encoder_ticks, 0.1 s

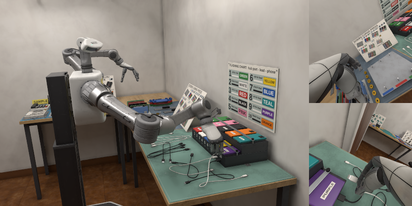R joints 40 66 -44 104 46 -104 133, 626 -496 87, 15 10 -98, -3 -99 -11, 0, tips 19 44 123, 19 58 124, 7 49 68, -11 46 61. L joints 77 139 -73 129 -70 52 -170, 356 448 333, 0 0 -100, -100 0 0, 104, tips 9 10 133, 25 -112 135, 6 -113 135, -11 -113 131. Torso joints 712. Base. Camera 86 -1536 633, 22 95 -24, 97 -24 -5
2499,2802,1548,3233,2573,864,3556,0,19,44,123,19,58,124,7,49,68,-11,46,61,2924,3626,1222,3513,1250,2636,119,104,9,10,133,25,-112,135,6,-113,135,-11,-113,131,712,0,0,2048

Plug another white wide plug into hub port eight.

2540,2809,1480,3335,2628,812,3684,0,20,52,119,21,51,120,7,48,69,-11,46,61,2924,3626,1221,3514,1249,2634,119,104,9,10,133,25,-112,135,6,-113,135,-11,-113,131,713,0,0,2048
